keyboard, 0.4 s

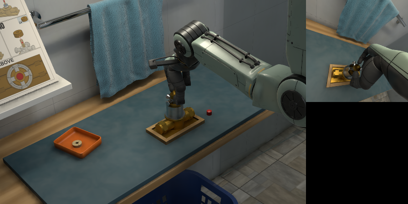R 26 695 1132, 1 100 0, -19 1 98, 19, tips 22 30 128, 23 83 130, 8 52 89, -13 48 79. Camera 814, -3 53 85, 100 6 0

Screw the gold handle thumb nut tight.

> a1 w2 q22 x1
